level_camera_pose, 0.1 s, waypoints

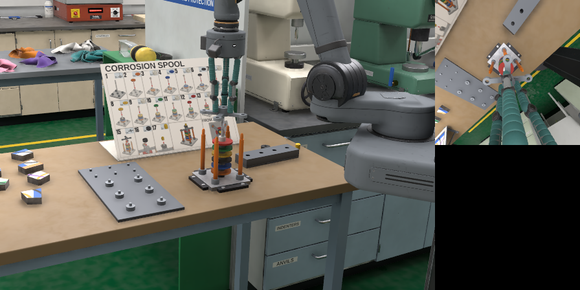R 28 389 1460, 0 100 -1, 92 0 40, 29. Camera 1401, 1 32 95, 100 -3 0
R507597615500600499592500540029

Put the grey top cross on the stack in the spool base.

R507599615500600499592500539023
